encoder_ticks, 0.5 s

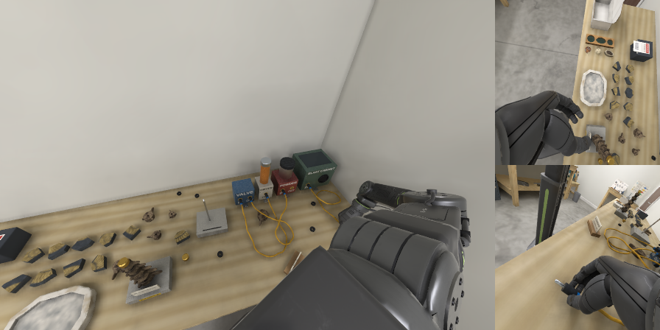R joints -33 68 -5 50 120 -73 -128, 128 -603 874, -22 -9 -97, 28 95 -16, 9, tips 12 28 104, 20 50 106, 5 50 105, -8 33 52, -17 33 46. L joints 82 108 -73 134 95 -72 145, 369 360 1234, 53 -62 -57, 11 -62 78, 30, tips 12 -18 104, 20 -60 105, 5 -61 105, -8 -34 55, -18 -33 50. Torso joints 902. Base. Head -36 43. Camera 117 -50 1578, 59 -43 -68, -59 -80 0
1675,2822,1995,2619,3414,1216,586,9,12,28,104,20,50,106,5,50,105,-8,33,52,-17,33,46,2978,3278,1212,3577,3127,1228,3693,30,12,-18,104,20,-60,105,5,-61,105,-8,-34,55,-18,-33,50,902,0,0,2048,1634,2538

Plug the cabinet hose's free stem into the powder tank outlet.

1718,2964,1892,2845,3278,1258,1117,0,14,44,99,18,41,103,4,45,102,-8,34,48,-18,34,43,2978,3279,1212,3577,3127,1228,3693,30,12,-18,104,20,-60,105,5,-61,105,-8,-34,55,-18,-33,49,902,0,0,2048,1634,2538
